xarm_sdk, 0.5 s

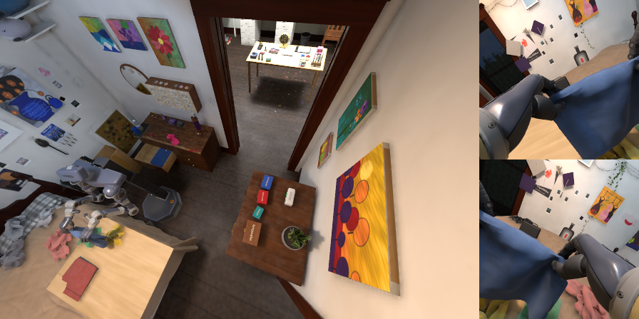R 500 -91 337, 52 21 -83, 85 0 53, 1, tips 20 43 123, 16 61 126, 4 58 124, -12 53 121, -28 54 109. L 500 98 337, 52 -21 -83, -85 0 -53, 2, tips 18 -43 122, 24 -61 126, 5 -59 126, -13 -53 122, -27 -54 109. Base. Camera 91 1491 1782, -43 -22 -88, -32 95 -8
right.set_servo_cartesian([499.8, -91.1, 337.0, 147.3, -10.1, 96.2])
right.set_gripper_position(8)
right.move_thumb(20.4, 43.3, 122.5)
right.move_index(16.4, 60.8, 126.4)
right.move_middle(4.4, 57.5, 124.2)
right.move_ring(-12.4, 52.8, 121.5)
right.move_little(-27.8, 54.1, 109.0)
left.set_servo_cartesian([500.5, 98.4, 337.1, -147.3, -10.2, -96.5])
left.set_gripper_position(13)
left.move_thumb(18.4, -43.3, 122.4)
left.move_index(24.2, -61.1, 126.4)
left.move_middle(4.8, -58.5, 126.0)
left.move_ring(-12.9, -53.4, 121.8)
left.move_little(-27.0, -54.0, 109.0)
base.move(0.0, 0.0, 0.0)

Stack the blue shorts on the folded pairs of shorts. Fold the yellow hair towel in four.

right.set_servo_cartesian([553.8, -94.2, 353.5, 143.1, -9.7, 97.5])
right.set_gripper_position(0)
right.move_thumb(20.0, 72.0, 106.5)
right.move_index(19.8, 36.3, 116.4)
right.move_middle(4.8, 50.2, 120.9)
right.move_ring(-12.3, 52.6, 121.4)
right.move_little(-27.7, 54.1, 109.0)
left.set_servo_cartesian([553.6, 96.0, 354.2, -142.8, -9.7, -97.1])
left.set_gripper_position(0)
left.move_thumb(19.6, -72.5, 106.4)
left.move_index(20.1, -38.9, 117.2)
left.move_middle(5.0, -47.3, 120.7)
left.move_ring(-12.6, -51.9, 121.1)
